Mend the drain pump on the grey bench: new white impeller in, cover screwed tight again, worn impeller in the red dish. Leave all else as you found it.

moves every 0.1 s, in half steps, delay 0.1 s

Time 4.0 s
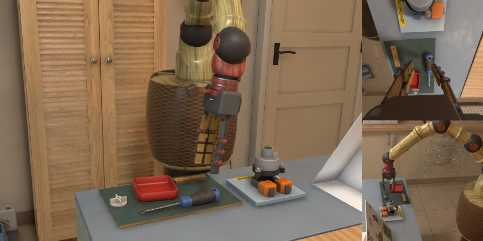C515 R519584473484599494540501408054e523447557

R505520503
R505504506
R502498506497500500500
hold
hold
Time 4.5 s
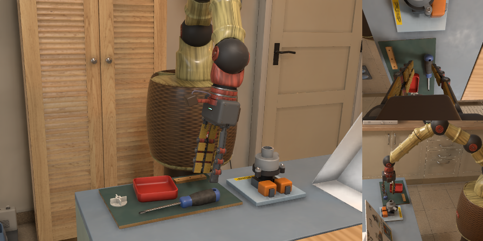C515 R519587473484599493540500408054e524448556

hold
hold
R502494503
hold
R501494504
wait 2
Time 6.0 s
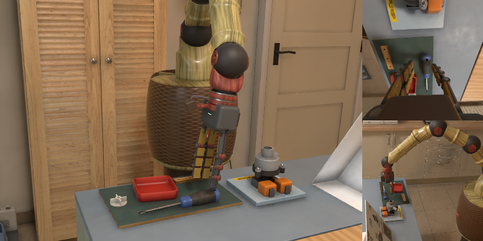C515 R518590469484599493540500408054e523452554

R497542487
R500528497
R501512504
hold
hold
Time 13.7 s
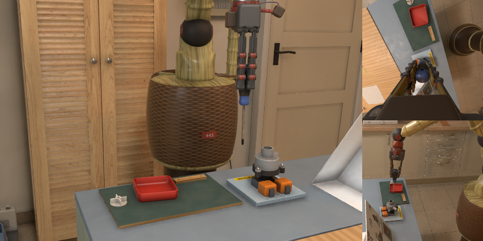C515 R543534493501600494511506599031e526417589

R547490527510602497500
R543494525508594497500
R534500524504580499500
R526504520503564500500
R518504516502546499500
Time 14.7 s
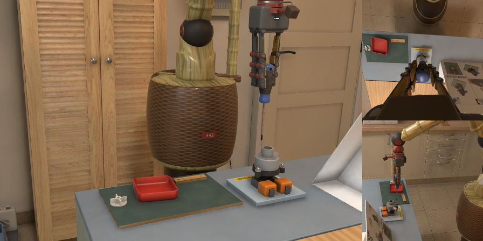C515 R556534500501600500587499549031e531417590

hold
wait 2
R497496502
R494496502
hold
hold
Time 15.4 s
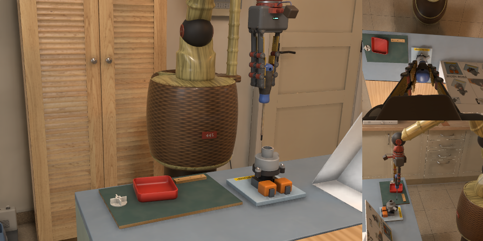C515 R555534500501600500587499549031e531417591

hold
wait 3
R494512502500502500500
R492528503
R492538503
R494536502
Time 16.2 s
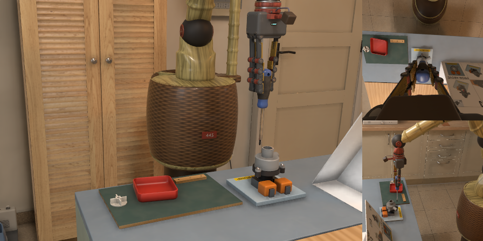C515 R554540500501600500588499548031e531418588

R494530502
R496522501498502501500
R497514502
R500508503500500500500
R500506503
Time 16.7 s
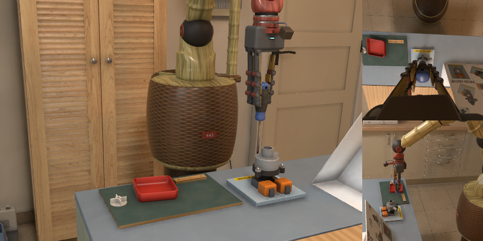C515 R554547500500600500588500547031e532420586

R498506501
R498506501500494500500
R497504502500484500500
R497504502500458500500
R496504501500430500500
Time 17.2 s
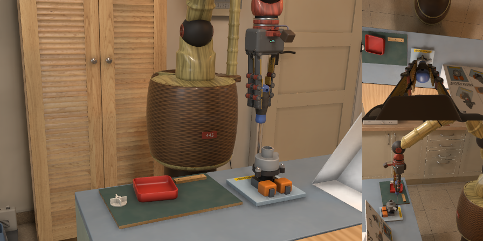C515 R554548500501600500580500561031e532421585

R496504501500418500500
R496504501500416500500
R496502501500416500500
R496502501500416500500
R496502501500416500500
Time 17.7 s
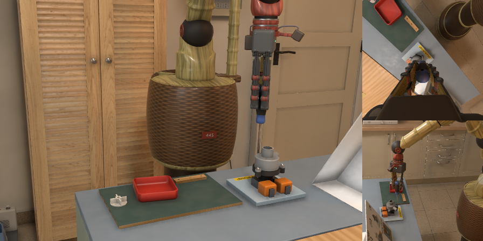C515 R554548499501600500514499599031e532422584

R496502501500416500500
R496502501500416500500
R497502500500416500500
R497502500498412501500
R498502501498408501500
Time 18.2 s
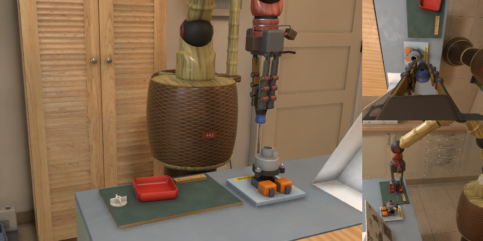C515 R553548498501600501439500579031e532422584

R500502500498400501500
R500502500500394500500
R500502500500390500500
R500502503500390500500
R500502503497392500500
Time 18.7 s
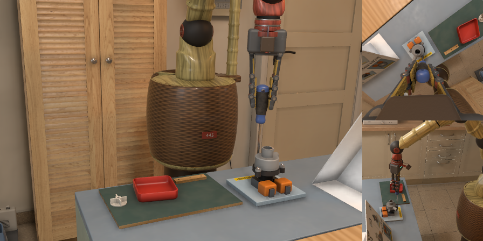C515 R554548498500600501400500493031e532423583

R500502503497392500500
R501502504498390501500
R501502504498390501500
R499502506498390501500
R498502504500390500500
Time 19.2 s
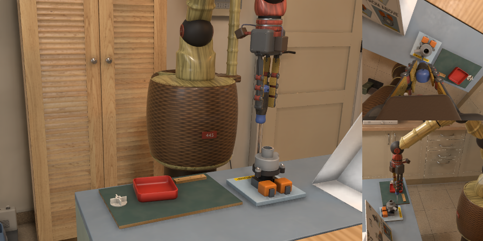C515 R555548498500600500454500411031e533422584

R497502505498390501500
R497502505498390501500
R498502507497390500500
R497502505497392500500
R497502505500392500500
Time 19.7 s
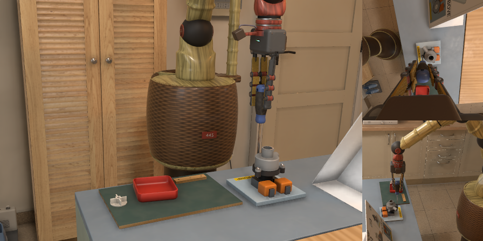C515 R555548499500600499552500415031e532422585

R495502504500390500500
R497502505500390500500
R495502507497396500500
R497502505497422500500
R497502502500452500500
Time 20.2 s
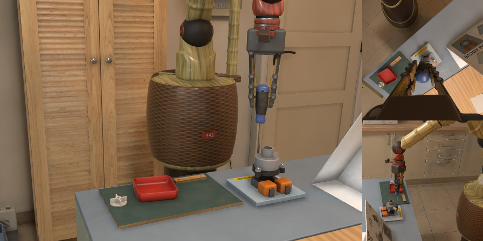C515 R554548500501600499600499490031e532421586

R497502502500476500500
R497502502500492500500
hold
hold
R498496504
R498490504500504500500
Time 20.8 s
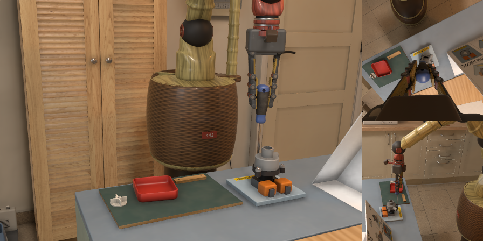C515 R554548500501600499600499501031e532421586

R498486501500524500500
R498484501500548500500
R501490502500580500500
R503494500500604500500
R502496499501614502500
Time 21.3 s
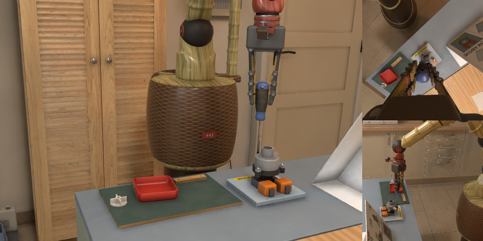C515 R554546500500600499594499465031e532421587

R499496498501616502500
R499498498500616500500
R499498498500616500500
R497496500500618500500
R497496500500618500500
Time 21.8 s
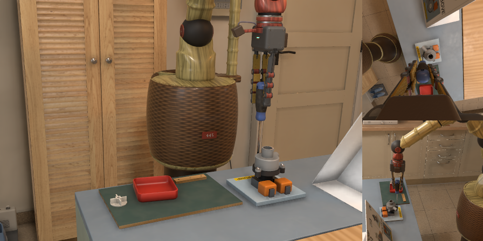C515 R555546499499600500502500400031e532422586

R496496498500616500500
R496496498501616502500
R496496498501618502500
R496496501500618500500
R494496502500618500500
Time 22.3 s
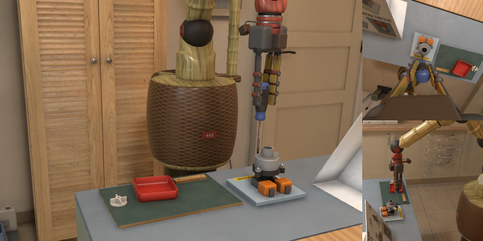C515 R554546498499600501411500454031e532422585

R494494502500618500500
R494496502500616500500
R495496504500616500500
R495496504500618500500
R495496504500618500500
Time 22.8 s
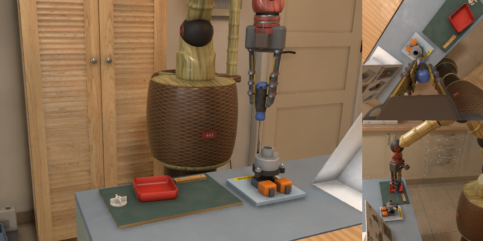C515 R554546498500600501413500549031e531422585

R495498507501616502500
R498500507501612502500
R499502506500594500500
R498502504500568500500
R497504502500536500500
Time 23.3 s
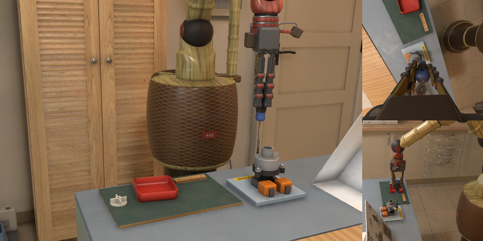C515 R553547499501600501498499600031e531422586

R498504501
R498504501500488500500
R498504501500472500500
R498504501500458500500
R498504501500442500500
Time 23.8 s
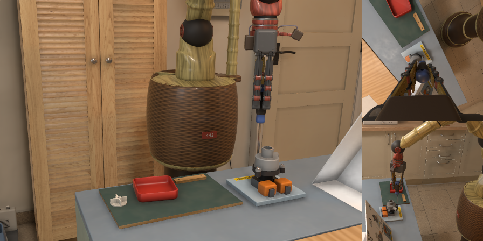C515 R553548499501600501500499600031e531423585

R497504500500416500500
R497504500500394500500
R498504501499384498500
R500504500497382500500
R500504500498382501500
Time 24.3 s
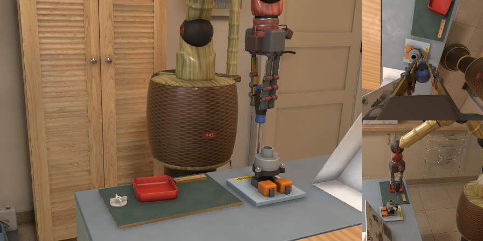C515 R554548498501600501423500564031e532423584

R500504500500384500500
R501504502500384500500
R501504502500382500500
R501504504498382501500
R501504504497382500500
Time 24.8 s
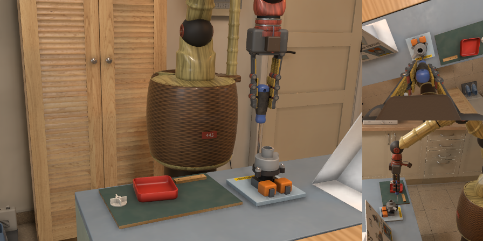C515 R555548498500600501408500461031e532424584

R499504506500382500500
R498504504500382500500
R499504506498382501500
R499504506498382501500
R498504507498382501500
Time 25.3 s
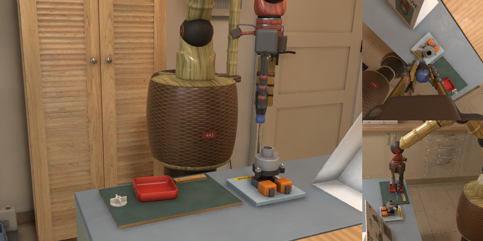C515 R555548499500600500493500400031e532423585

R497504505500382500500
R497504505499382498500
R495504507499382498500
R495504507497382500500
R497504505498388501500
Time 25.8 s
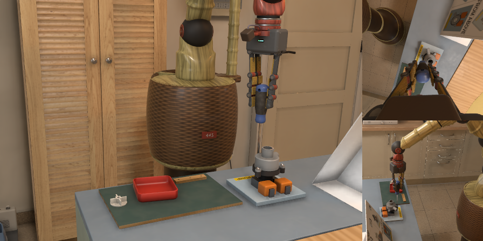C515 R555548500500600500586499448031e532422586

R497504502498416501500
R497504502500448500500
R497504502500474500500
hold
hold
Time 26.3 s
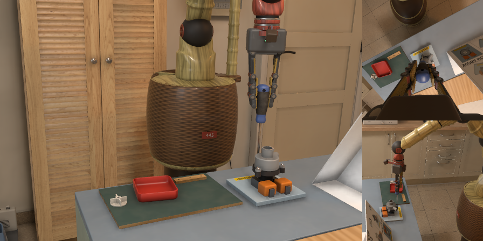C515 R554548500500600499600500501031e532423586

R498496504
R498490504500504500500
R498484504500524500500
R500484503500548500500
R501490502500578500500
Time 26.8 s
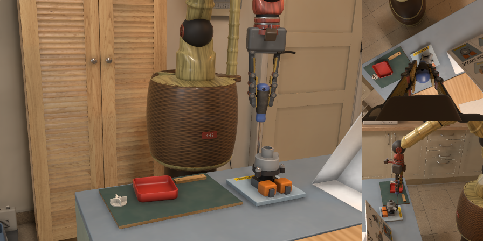C515 R554546500500600499599500488031e532422587

R500494500500604500500
R502496499500614500500
R502498499501616502500
R499498498501618502500
R499496498500618500500
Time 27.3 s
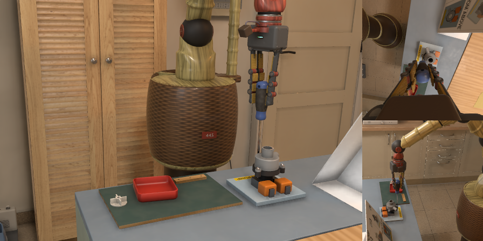C515 R555546499499600500544500410031e532422586

R499496498498616501500
R496496498500616500500
R496496498500618500500
R494496499500618500500
R494496499500616500500
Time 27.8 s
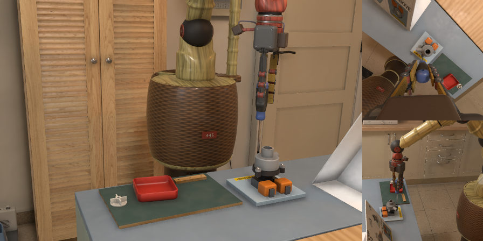C515 R555546498499600500449500414031e532423586

R496496501500616500500
R496496501500618500500
R494496502500618500500
R494496502500618500500
R495496504500618500500
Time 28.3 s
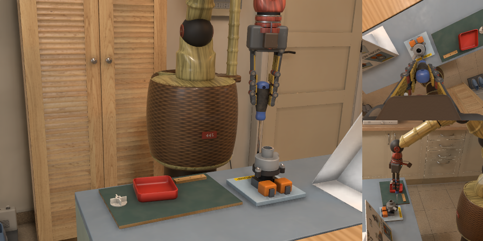C515 R554546498500600501402500518031e532423585

R495496504500616500500
R494496505500616500500
R495498507500618500500
R498500507500614500500
R499500506500592500500
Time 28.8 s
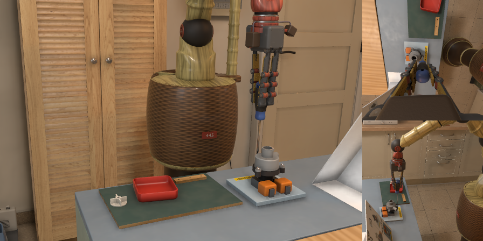C515 R553546499501600500473500596031e531422586

R500502503500568500500
R498504501500538500500
R498506501500510500500
R497504502500488500500
R497504502500472500500
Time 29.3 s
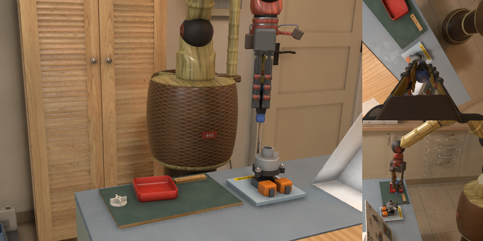C515 R553548499501600500513499599031e531423586

R497504502500456500500
R497504500500440500500
R497502500500416500500
R497502500498396501500
R500502500498386501500
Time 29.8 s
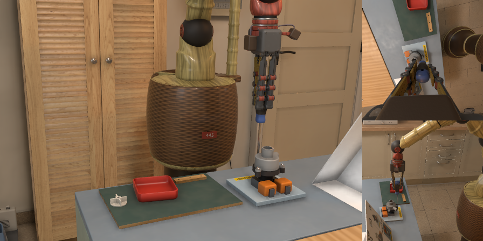C515 R553548499501600501457500590031e531424585

R500502500498382501500
R500502500500382500500
R500504500500382500500
R501504502500382500500
R500502503500382500500
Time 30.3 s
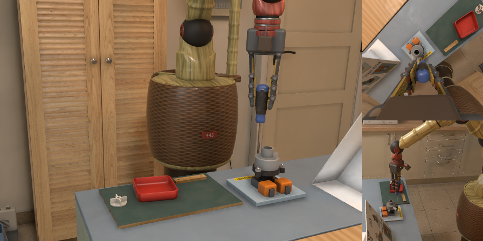C515 R554548498500600501400500503031e532424584

R501502504499382498500
R501502504497382500500
R501502504498382501500
R499504506498382501500
R498502504500382500500
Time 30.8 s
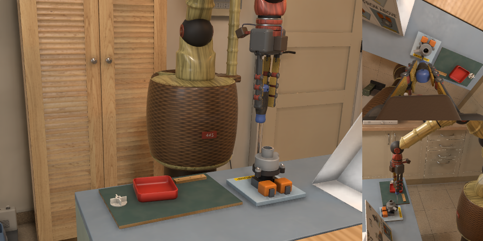C515 R555548498499600501451500413031e532424585

R498502504498382501500
R498504507498382501500
R498504507497382500500
R497502505499382498500
R495502504500384500500
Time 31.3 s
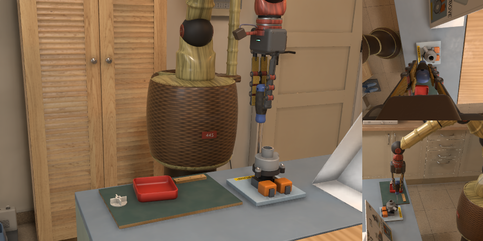C515 R555548499500600499556500417031e532423586

R495502504498384501500
R497504505497388500500
R497502505500414500500
R497502505500448500500
R497504505500474500500
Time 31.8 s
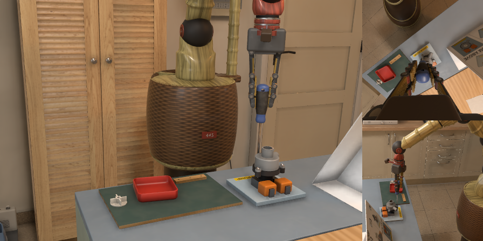C515 R554548500500600499600500494031e532423587

Re505496481
hold
hold
R497496502
R498488504500504500500
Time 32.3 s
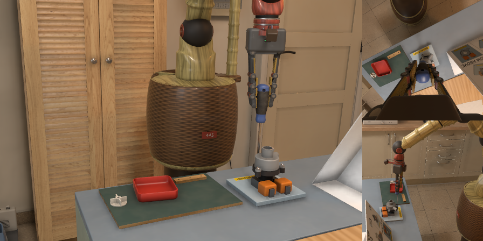C515 R554548500500600499600500501031e532422587

R500484503500524500500
R500484503501548502500
R501490502501578502500
R502496499500604500500
R502496499500616500500
